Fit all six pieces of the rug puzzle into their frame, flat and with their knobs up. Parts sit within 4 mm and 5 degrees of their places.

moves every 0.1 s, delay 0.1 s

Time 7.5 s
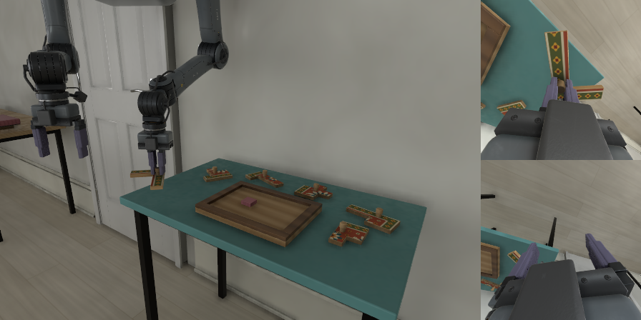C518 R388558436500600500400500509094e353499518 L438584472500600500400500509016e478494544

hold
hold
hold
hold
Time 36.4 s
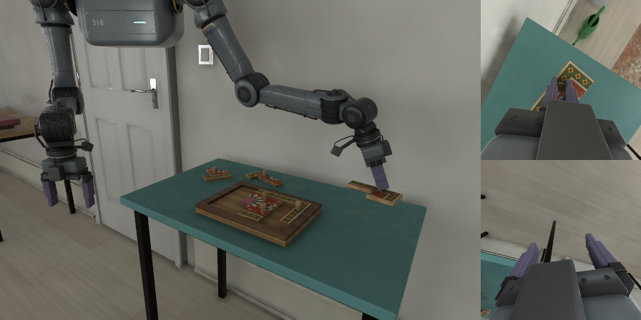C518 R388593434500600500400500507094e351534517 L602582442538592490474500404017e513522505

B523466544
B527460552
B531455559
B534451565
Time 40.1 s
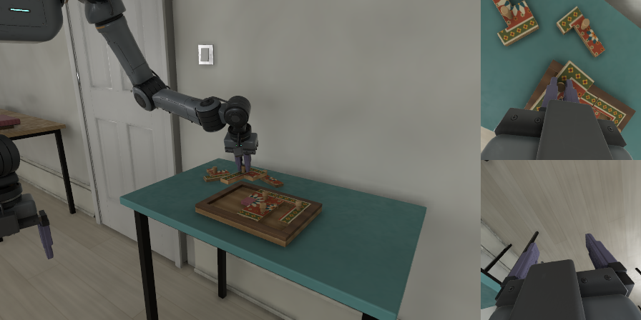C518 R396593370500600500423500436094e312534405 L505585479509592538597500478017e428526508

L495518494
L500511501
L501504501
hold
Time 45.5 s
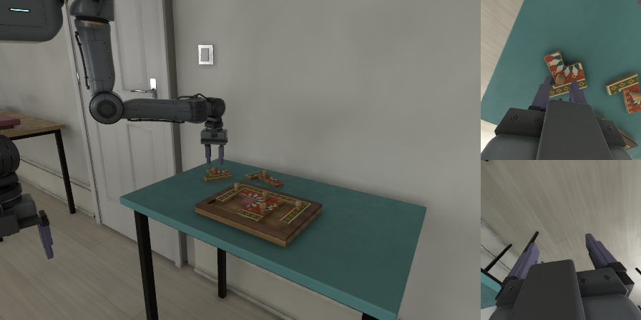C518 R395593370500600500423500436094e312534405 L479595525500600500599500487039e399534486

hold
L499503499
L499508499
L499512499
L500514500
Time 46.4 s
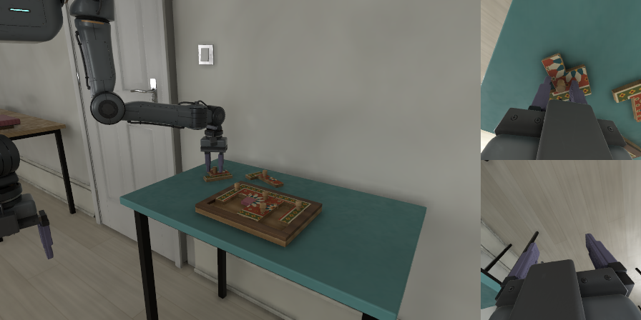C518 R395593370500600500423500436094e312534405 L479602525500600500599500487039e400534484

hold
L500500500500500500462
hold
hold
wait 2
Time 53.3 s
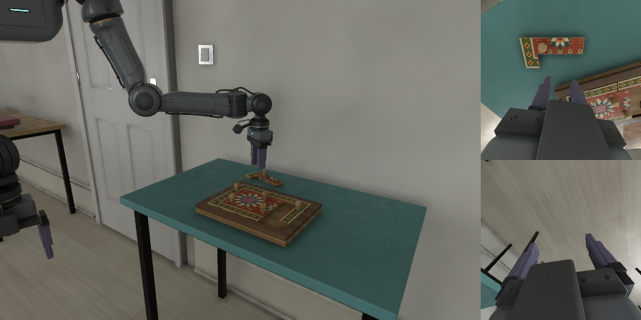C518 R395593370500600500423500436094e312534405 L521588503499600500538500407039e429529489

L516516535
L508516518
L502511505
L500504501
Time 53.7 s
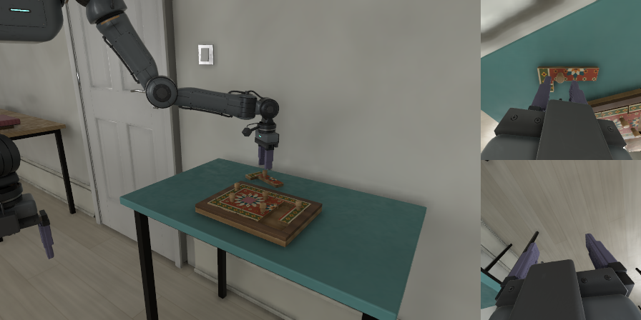C518 R395593370500600500423500436094e312534405 L527594516499600500538500407039e440523496

L500500500500500499500
hold
hold
hold
hold
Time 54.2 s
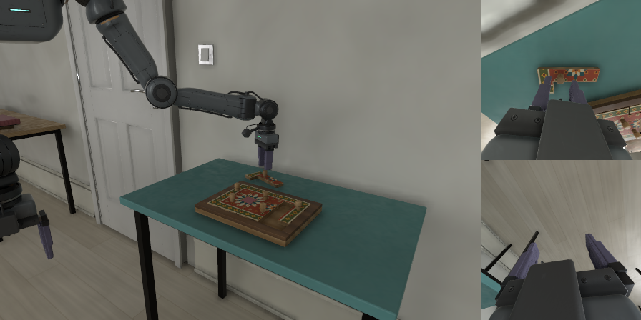C518 R395593370500600500423500436094e312534405 L527595516500600500537500407039e440523496

hold
L500501499
hold
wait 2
L500503501
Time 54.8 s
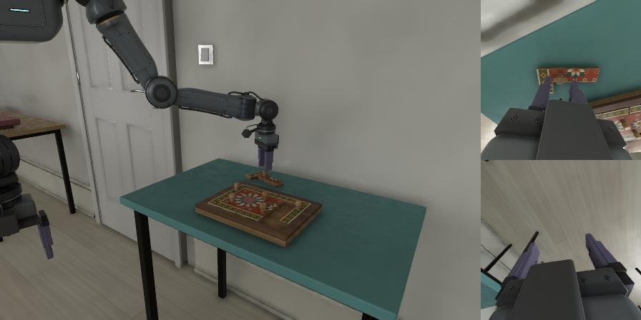C518 R395593370500600500423500436094e312534405 L527595515500600500537500407039e440523496

L500507501
L500512501
L500515500
L500513500
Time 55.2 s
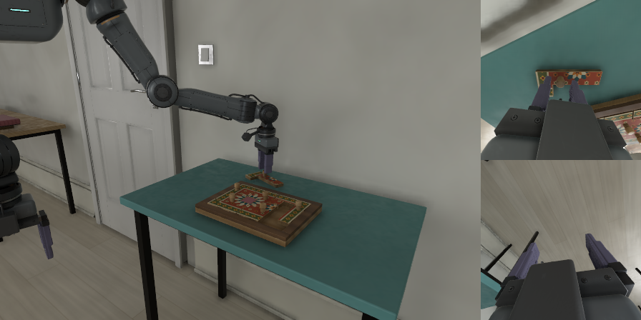C518 R395593370500600500423500436094e312534405 L527599516500600500537500407039e441523496

L500509500
L500505501
hold
L500500500
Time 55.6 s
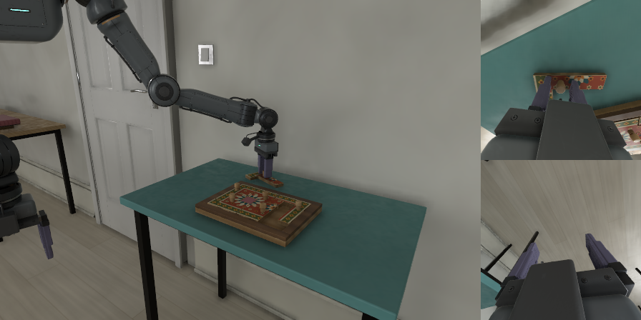C518 R395593370500600500423500436094e312534405 L527603516500600500538500407039e442522497

L500500499500500500462
hold
L500500500
hold
hold
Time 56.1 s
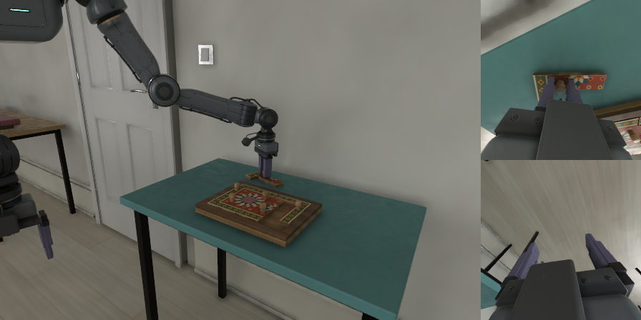C518 R395593370500600500423500436094e312534405 L527603516500600500538500407019e442522497

hold
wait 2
L500490500
L500478499500499500500
L500466492500495500500
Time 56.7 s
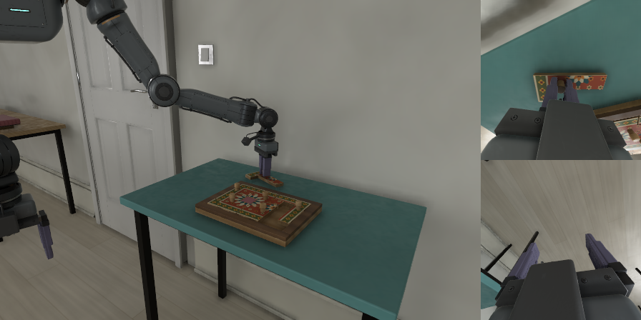C518 R395593370500600500423500436094e312534405 L527601516500600500537500407017e441522496

L500459482500488501500
L500468466500478501500
L501482453500470500500
L500493447500466500500
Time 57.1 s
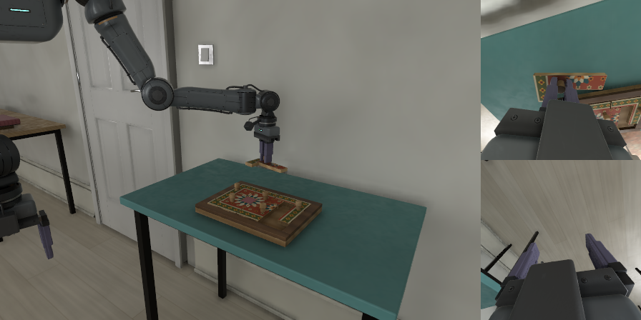C518 R396593371500600500423500436094e312534405 L527586508500600500555500416017e438525492

L500498446500465500500
L500500447500465500500
L500500447499465500500
L500500447499466500500
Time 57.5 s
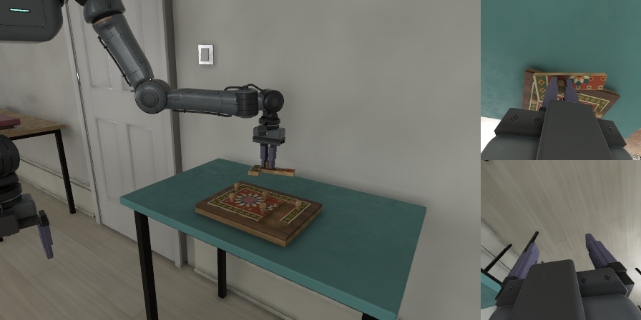C518 R395593370500600500423500436094e312534405 L526584484500600500590500455017e437525484

L500500447500466500500
L501500447500465500500
L501500448500465500500
L500499448500465500500e511487471
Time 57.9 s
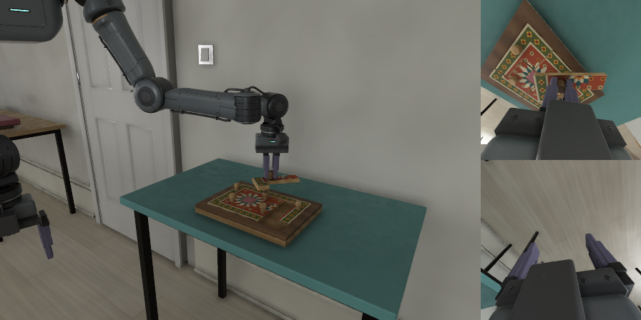C518 R395593370500600500423500436094e312534405 L526584461500600500600500507017e440523474

L500501448500466500500e511484467
L500509451499468500500e511480463
L501515458500472500500e511478464
L500519475500484500500
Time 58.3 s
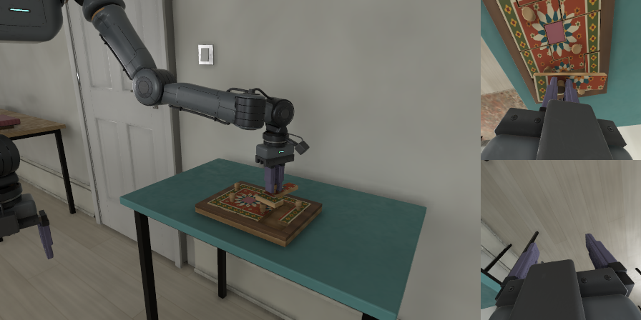C518 R395593370500600500423500436094e312534405 L526586438500600500583500556017e445515459

L500520492500495500500
L499513501
L500504501
hold
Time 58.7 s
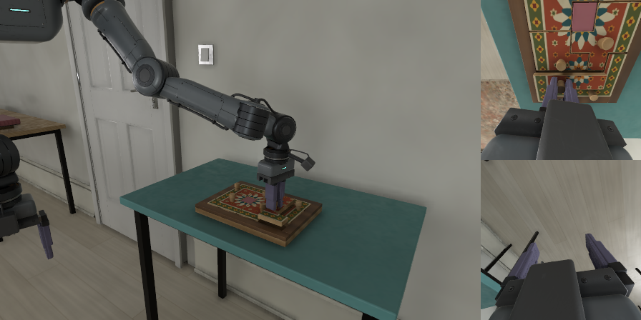C518 R395593371500600500423500436094e312534405 L526593432500600500574500567017e448510453

hold
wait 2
L500499501
hold
L500500501
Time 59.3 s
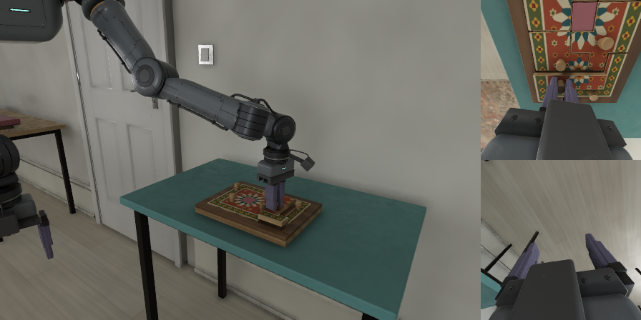C518 R395593370500600500423500436094e312534405 L526593432500600500574500567017e448511453

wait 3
L501501500
L501503500
L501504500
L500505500
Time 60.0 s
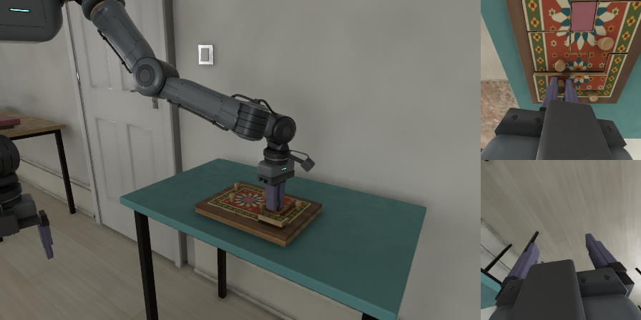C518 R395593370500600500423500436094e312534405 L526594432500600500574500567017e448510453

L500505500
L500505500
L500505500
L500505500500499499500
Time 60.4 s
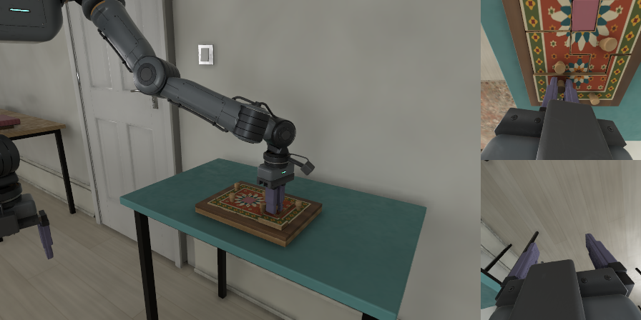C518 R395593370500600500423500436094e312534405 L526596432500600500574500567017e449510453

L499504500
L499503500
hold
hold
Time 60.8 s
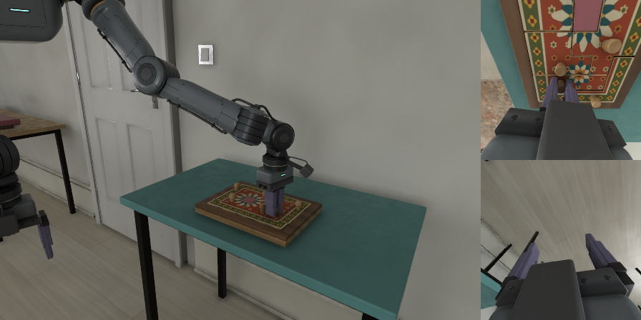C518 R395593370500600500423500436094e312534405 L526598432501600500574500568017e448510453

L500501500500500500511
hold
hold
hold
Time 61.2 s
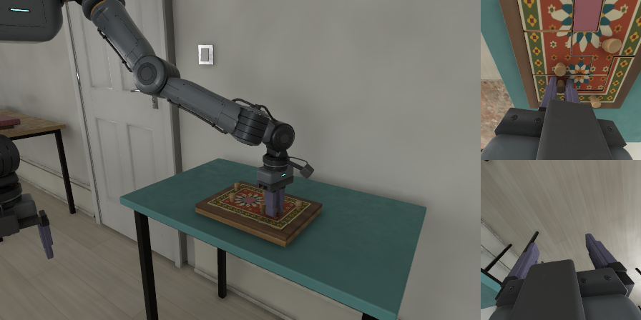C518 R395593370500600500423500436094e312534405 L526598432500600500574500568026e449510453

L501498500
L501490500
L500480500
L499465500
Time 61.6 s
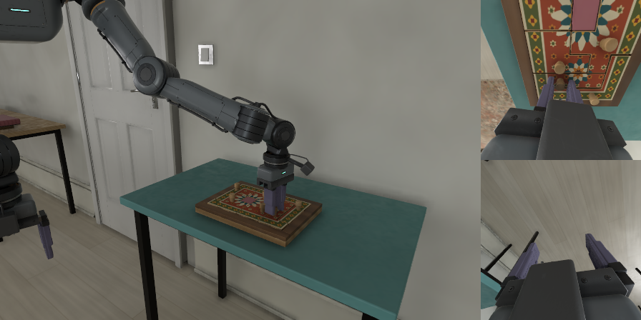C518 R395593370500600500423500436094e312534405 L526595432501600500574500568028e448510453

L500451501500500501511
L501444500e506504519
L501445500
L499459500
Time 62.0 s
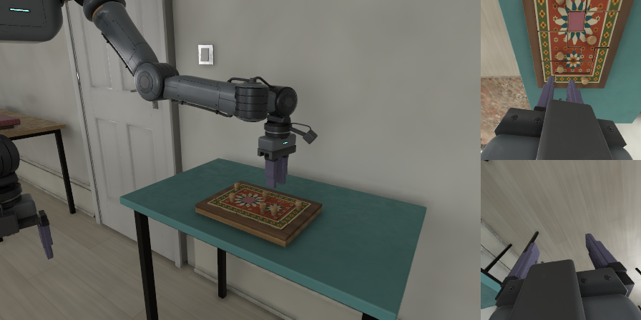C518 R396593370500600500423500436094e312534405 L526574432501600500574500568035e448513457

L499475500
L499488500
hold
hold
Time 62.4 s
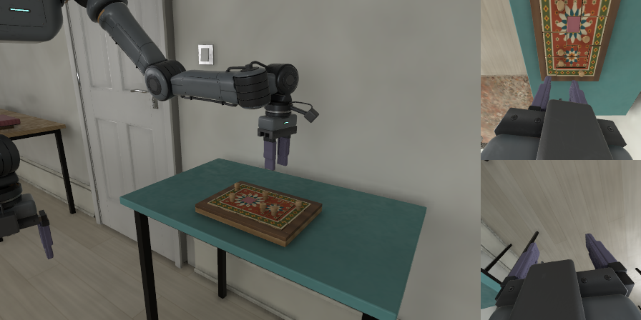C518 R395593370500600500423500436094e312534405 L526564432500600500574500568039e452512464

hold
hold
hold
hold
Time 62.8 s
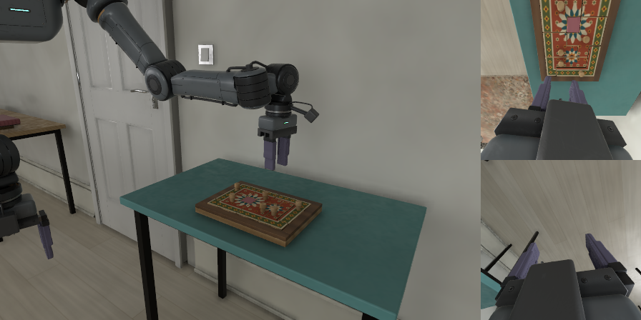C518 R395593370500600500423500436094e312534405 L526564432500600500574500568039e452512464

hold
hold
hold
hold
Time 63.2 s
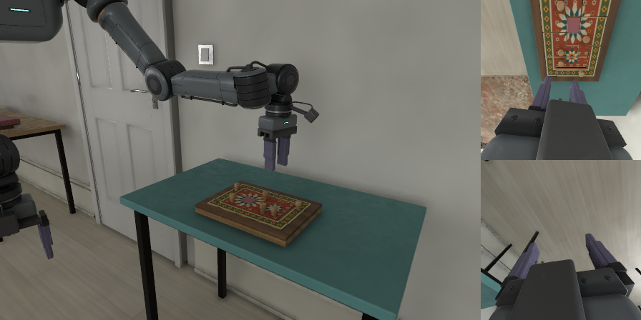C518 R395593370500600500423500436094e312534405 L526564432500600500574500568039e452512464

done
